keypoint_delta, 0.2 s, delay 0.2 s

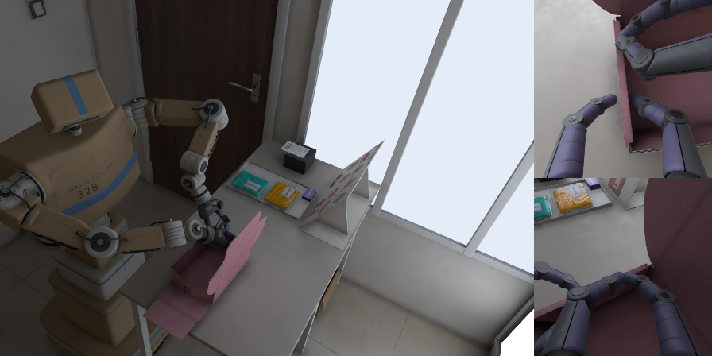R 14 1206 1004, 66 62 42, 54 0 -84, 0, tips 0 -4 144, 0 5 146. L -41 1234 1049, 50 78 -39, -56 -5 -83, 15, tips 0 17 147, 0 -15 147. Base. Camera 1297, 7 66 74, 100 -10 0

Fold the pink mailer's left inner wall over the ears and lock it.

R497516498495505500500505493t500529481i500458466 L500447502472522519455523493t500490500i500509500 B500500500
